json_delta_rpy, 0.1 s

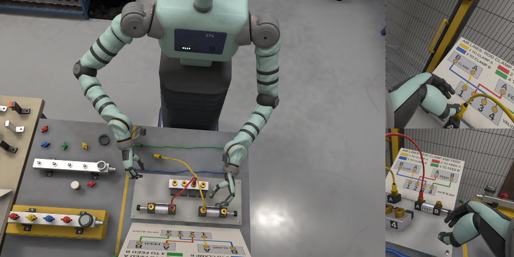R 514 -191 928, 25 53 -81, 97 -20 17, 21, tips 13 23 104, 18 56 106, 3 56 105. L 612 101 954, 62 -75 -24, -76 -64 6, 22, tips 13 -22 104, 18 -56 105, 3 -56 105. Base. Camera 859 -43 2120, -42 4 -91, -5 100 6

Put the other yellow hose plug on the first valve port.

{"right": {"position": {"x": -0.3, "y": 2.3, "z": 2.5}}, "left": {"position": {"x": -4.9, "y": -3.0, "z": 2.1}, "rotation": {"roll": 2.6, "pitch": -0.1, "yaw": -1.0}, "grip": 0.31, "thumb": {"thumb_x": -0.4, "thumb_y": 3.4, "thumb_z": 0.1}, "index": {"index_x": 0.0, "index_y": -3.1, "index_z": 0.0}, "middle": {"middle_x": 0.0, "middle_y": -3.2, "middle_z": 0.0}}}
